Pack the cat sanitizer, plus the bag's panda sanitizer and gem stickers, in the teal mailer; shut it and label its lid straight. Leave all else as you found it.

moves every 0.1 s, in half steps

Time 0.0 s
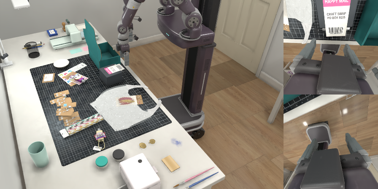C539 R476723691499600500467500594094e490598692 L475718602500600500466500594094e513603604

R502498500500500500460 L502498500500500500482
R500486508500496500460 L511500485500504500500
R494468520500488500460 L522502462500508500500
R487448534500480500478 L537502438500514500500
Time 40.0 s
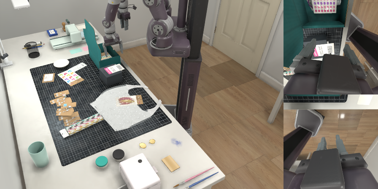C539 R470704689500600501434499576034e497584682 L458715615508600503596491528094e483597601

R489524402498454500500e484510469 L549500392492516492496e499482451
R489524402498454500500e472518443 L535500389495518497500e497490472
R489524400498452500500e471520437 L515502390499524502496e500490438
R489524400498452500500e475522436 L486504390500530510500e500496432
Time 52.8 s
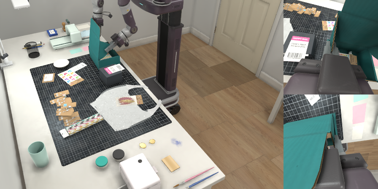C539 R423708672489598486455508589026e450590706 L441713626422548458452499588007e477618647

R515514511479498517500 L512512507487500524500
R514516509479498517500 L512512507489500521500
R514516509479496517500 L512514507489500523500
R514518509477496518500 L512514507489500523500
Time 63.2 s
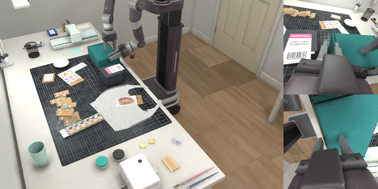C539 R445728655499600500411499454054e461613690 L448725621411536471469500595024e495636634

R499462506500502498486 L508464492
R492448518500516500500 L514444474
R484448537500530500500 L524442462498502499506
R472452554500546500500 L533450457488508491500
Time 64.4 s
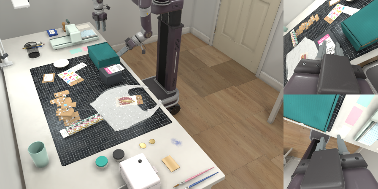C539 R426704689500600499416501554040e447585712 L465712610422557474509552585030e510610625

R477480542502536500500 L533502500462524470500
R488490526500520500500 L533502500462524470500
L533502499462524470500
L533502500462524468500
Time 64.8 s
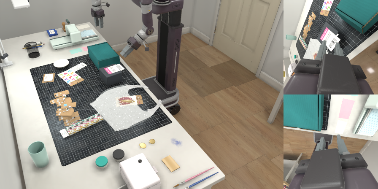C539 R423701695500600499426501568040e446582716 L472713610431566470536568564030e512606628

L531502499464522469500
L527502500467520473500
L523502501475516479500
L515500501485510487500
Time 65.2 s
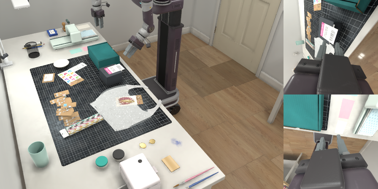C539 R423701694500600500426500568040e446582716 L478714610439570463558571541030e513604631

L506498501
hold
hold
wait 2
L499498504
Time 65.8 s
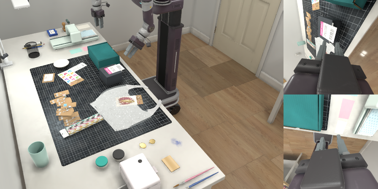C539 R423701694500600500426500567040e446582716 L478714610440571462560571538030e513604631

hold
hold
hold
L500510502491500512500
Re500500500 L498520500482500527500e513574478
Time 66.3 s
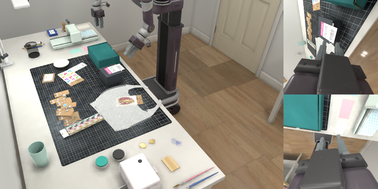C539 R423701695500600499426500567040e446582716 L478714610438568461558573536030e513607631

Re500500498 L499524502478500536500e518600473
L498524500476500538500
L499526502476498538500
L499524504474498539500
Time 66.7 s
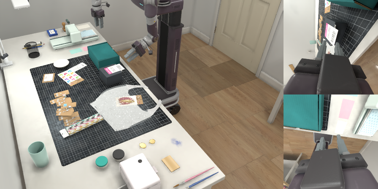C539 R423701694500600499426500567040e445582716 L477720609424543452536590523030e518628627

L497526503474500539500
L494528499477500534500
L481528490485500524500
L469526483493498512500
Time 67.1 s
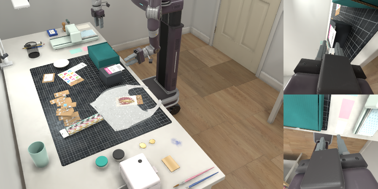C539 R423701694500600499426500567040e445582716 L475727608417516447513599509030e521650630

L467518481
L472508486498500500500
L474502486
L478502487
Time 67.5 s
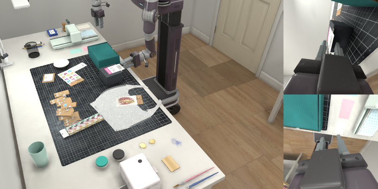C539 R423701694500600500426500567040e445582716 L468730604416513447511599507030e515654632

L486500493
L496500499500500500470
L500498502
hold
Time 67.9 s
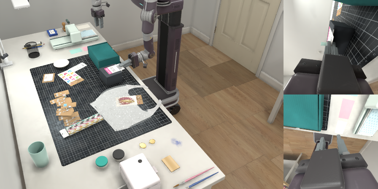C539 R423701694500600500426500567040e445582716 L466730603416513447511599507000e514654632

hold
hold
hold
L510498508
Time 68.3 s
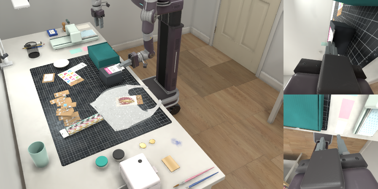C539 R423701694500600500426500567040e445582716 L466729603416513447511599507000e514654632

L518492514
L527484518
L526470516
Re500500500 L525450521e511456485
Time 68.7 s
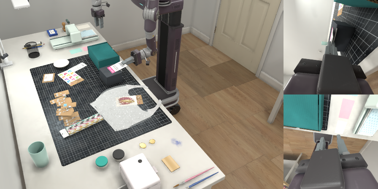C539 R423701694500600500426500567040e445582716 L471725606416514447511599507000e517651631

L521436528
L501440547
L479452567499502502500
L457468580499504502500
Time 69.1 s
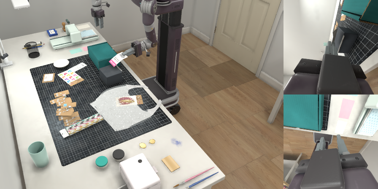C539 R423701694500600500426500567040e445582716 L470714617416514447511599508000e513640633

L444482583499506502500
R500498502 L436488587499506502500
L439488588499504502500
L441488588497504503500
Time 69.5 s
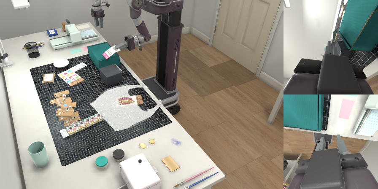C539 R423701694500600500426500567040e446582716 L457712635414513450511599507000e493639653

L441488588497504503500
L440490586499504502500
L441490582500504502500
L454492566500504502500
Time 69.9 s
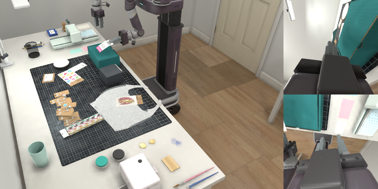C539 R423701695500600500426500567040e446582716 L444710652412510453509599505000e484637679

L466494547
L483496525
hold
hold
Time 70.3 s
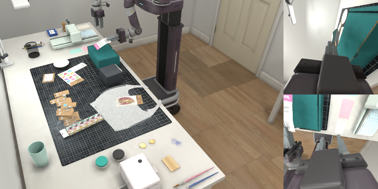C539 R423701695500600499426501567040e445582716 L441710657412510453509599505000e484636686

hold
hold
hold
L501498498
hold
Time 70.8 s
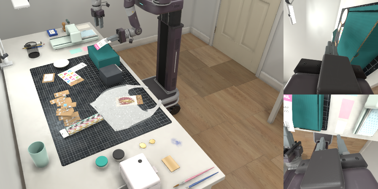C539 R423701695500600499426501567040e446582716 L441709656412510453509599505000e484636686

hold
hold
R498504474500508500500 L502518501
R495510444500516500500 L504538499
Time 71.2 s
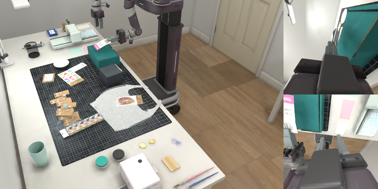C539 R422702691500600499429501570040e446583715 L441712656412510453509599505000e484637686

R490516414500522502500 L503544497
R486518396500526502500 L503540497
R486520390500528500500 L504532501
R489522392500528500500 L505526503
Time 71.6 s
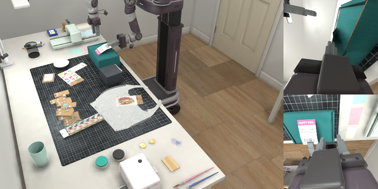C539 R419706670500600501443499582040e447593705 L441720656412510453509599505000e485646685

R495526399498524500500 L503524503
R501534409498518500500 L504522501
R513544423498512500500 L504514501
R521552440
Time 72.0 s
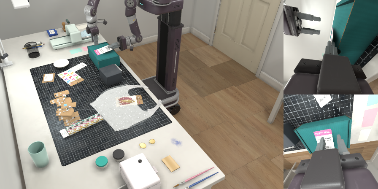C539 R420714651500600501453499588040e449610696 L442724656412510453509599505000e486651685

R519548460
R513542476e505532495 Le489500498
R508536490 L500498502
R504534499e502540501
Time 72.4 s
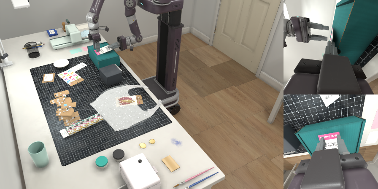C539 R422723647500600501453500589040e450621692 L442724656412510453509599505000e485651685

R500530500
R500526502
R500516502
hold
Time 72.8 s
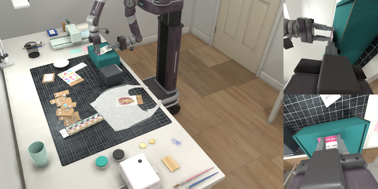C539 R422727647500600500453500588039e451627693 L442724656412510453509599505000e484651685

hold
L500492502498500500514
L500486502
L502488501
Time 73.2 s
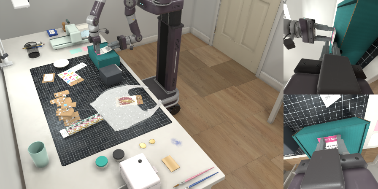C539 R422727647500600500453500588039e450627693 L442723656412510453509600505014e484650685

L504494499
L514498482
L529498464
L542496451
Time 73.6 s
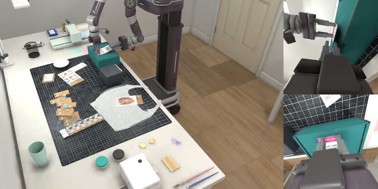C539 R422727646500600500453500588039e451627693 L446722651412510453509599505014e484650681

R503506503 L545492446
R505494505 L547486440
R510480508 L548478433500500500500
R526476514 L549468427
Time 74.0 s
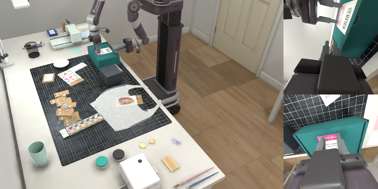C539 R423725647500600500453500588040e451624693 L455719637412511453510599505014e488648662

R540484523 L552460422
R538500524 L551456420
R529510518 L548458423
R517518512 L537466438500502500500
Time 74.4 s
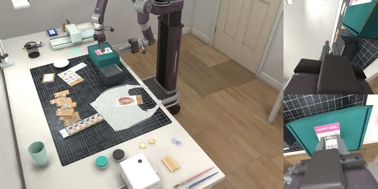C539 R430725651500600500453500588040e453617692 L466711621412510453509599505014e505640635

R508520508 L527474457e565470460
L513486478e536486487
R501502506 L505494495
R503490505
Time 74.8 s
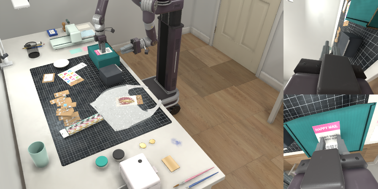C539 R431727651500600500453500588040e454618692 L469708616412511454509599505014e513636630

R508476506
R524474513
R538486524
R538504524
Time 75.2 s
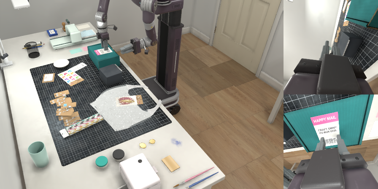C539 R436724654500600500453500588040e456612692 L469708616412510454509599505014e513636630

R526514516
R515520511
R508520506
R503514505 L500498502
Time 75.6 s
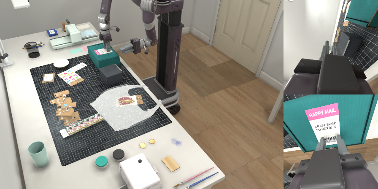C539 R439727656500600500453500588040e457613691 L468708616412511454509599505014e513636630

R503502503
R501486504
R502464508
R498438517
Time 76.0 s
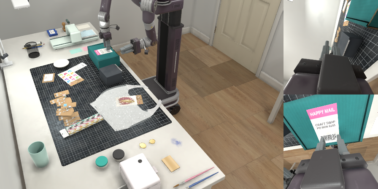C539 R439723656500600500453500588040e457610692 L468708616412511454509599505014e513636630

R496424536500500500530
R491420558
R485424577
R481430587
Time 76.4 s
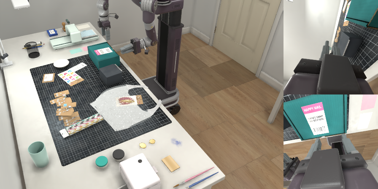C539 R437707669500600499453501588070e456593699 L469708616412510454509599505014e513636630

R480438589
R485450575
R489464556
R495480532
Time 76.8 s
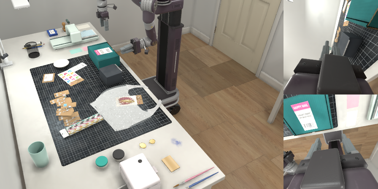C539 R434698683500600499453501588070e454580709 L469708616412510454509599505014e514636630

hold
R501498504
hold
hold
hold
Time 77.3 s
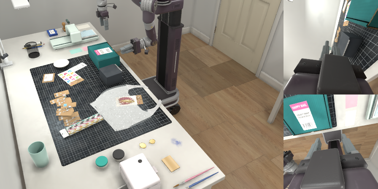C539 R434697683500600500453500588070e454580710 L469708616412511454509599505014e513636630

L499498504
L499498504
L499498504
hold
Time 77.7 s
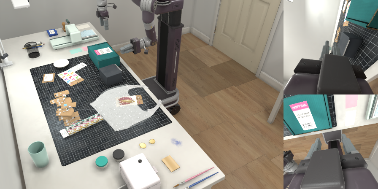C539 R434697683500600500453500588070e454580710 L468708616412511454509599505014e513636630

hold
hold
hold
hold
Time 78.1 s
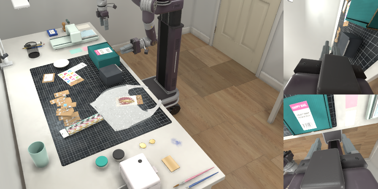C539 R434697683500600500453500588070e454580710 L468708617412511454509599505014e513636630

hold
hold
hold
hold
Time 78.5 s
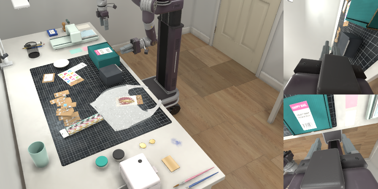C539 R434697683500600500453500588070e454580710 L468708617412511454509599505014e513636630

done
